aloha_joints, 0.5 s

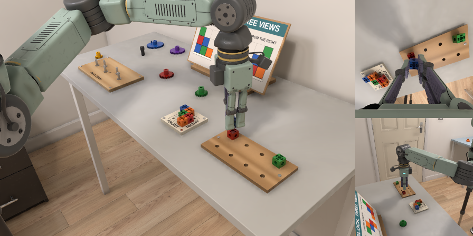R joints -49 106 84 106 74 91 -48, 703 -45 70, 1 0 -100, -16 -99 0, 19. Torso joints 560. Camera 369 -553 475, 30 78 -55, 91 -41 -8
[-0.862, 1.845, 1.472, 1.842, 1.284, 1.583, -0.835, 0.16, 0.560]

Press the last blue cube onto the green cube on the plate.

[-1.123, 1.749, 1.364, 1.980, 1.326, 1.685, 0.155, 0.00, 0.560]
